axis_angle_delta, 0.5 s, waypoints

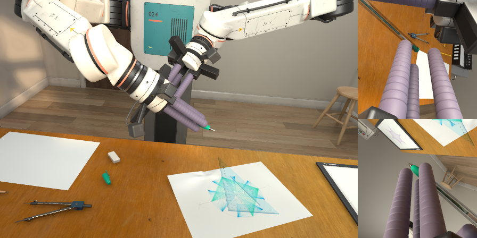R 692 123 198, -12 82 -57, 11 -56 -82, 13. L 627 43 221, 72 -43 -54, 27 -54 79, 27. Camera 1175 85 463, -88 -1 -47, -5 100 7

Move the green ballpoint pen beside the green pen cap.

right position: 0.0 0.0 0.0; gripper: 0.8
left position: 1.7 -1.1 -1.4; rotation: -0.24 -0.27 -0.93 0.1
